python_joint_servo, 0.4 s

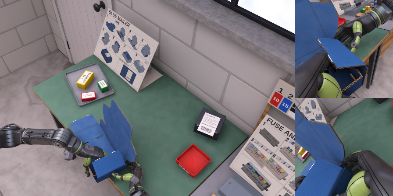R joints 92 43 -133 92 51 21 119, 506 -80 910, -20 92 -35, 96 13 -24, 73, tips 12 3 124, 22 89 125, 4 93 125, -12 89 121, -28 88 109. L joints 35 26 -49 112 44 -68 41, 428 -19 891, -18 -39 -90, -90 44 -1, 75, tips 15 -2 124, 21 -92 125, 4 -92 125, -12 -93 121, -28 -92 108. Torso joints 435. Base. Camera 236 -542 2012, 43 47 -77, 74 -67 0
right.servo_j([1.601, 0.755, -2.327, 1.607, 0.898, 0.367, 2.077])
right.gripper.move(0.073)
right.move_thumb(0.012, 0.003, 0.124)
right.move_index(0.022, 0.089, 0.125)
right.move_middle(0.004, 0.093, 0.125)
right.move_ring(-0.012, 0.089, 0.121)
right.move_little(-0.028, 0.088, 0.109)
left.servo_j([0.613, 0.455, -0.852, 1.963, 0.763, -1.185, 0.721])
left.gripper.move(0.075)
left.move_thumb(0.015, -0.002, 0.124)
left.move_index(0.021, -0.092, 0.125)
left.move_middle(0.004, -0.092, 0.125)
left.move_ring(-0.012, -0.093, 0.121)
left.move_little(-0.028, -0.092, 0.108)
torso.move(0.435)
base.move(0.000, 0.000, 0.000)

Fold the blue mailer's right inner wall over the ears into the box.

right.servo_j([1.601, 0.754, -2.326, 1.610, 0.900, 0.364, 2.078])
right.gripper.move(0.074)
right.move_thumb(0.015, 0.002, 0.125)
right.move_index(0.021, 0.088, 0.125)
right.move_middle(0.004, 0.094, 0.125)
right.move_ring(-0.012, 0.090, 0.121)
left.servo_j([0.610, 0.433, -0.867, 1.946, 0.740, -1.178, 0.725])
left.gripper.move(0.074)
left.move_thumb(0.015, -0.002, 0.125)
left.move_index(0.021, -0.091, 0.125)
left.move_ring(-0.012, -0.093, 0.122)
